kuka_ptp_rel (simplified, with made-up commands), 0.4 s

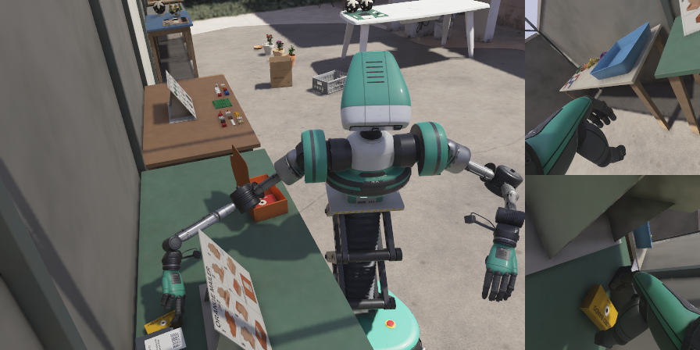R joints 5 55 31 57 84 -58 -100, 426 -723 49, 32 -42 -85, 82 57 2, 82, tips 15 -1 124, 24 95 125, 6 95 125, -9 40 66, -21 39 60. L joints 10 62 -3 121 65 -55 3, 493 261 163, 19 -12 -97, -86 45 -22, 47, tips 15 -16 125, 21 -78 126, 4 -78 126, -13 -78 121, -28 -80 109. Torso joints 253. Base. Camera 1328 -304 1122, -85 -6 -53, -2 100 -8

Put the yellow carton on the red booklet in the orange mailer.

R: PTP_REL {A1 3.12, A2 -0.80, A3 -2.58, A4 -3.00, A5 -0.34, A6 1.25, A7 -1.77}
R: GRIP(71.3)
R: SET_thumb({thumb_x 0.0, thumb_y 6.1, thumb_z 1.0})
R: SET_index({index_x 0.6, index_y -3.4, index_z -0.1})
R: SET_middle({middle_x 0.0, middle_y -2.2, middle_z 0.8})
L: GRIP(46.4)
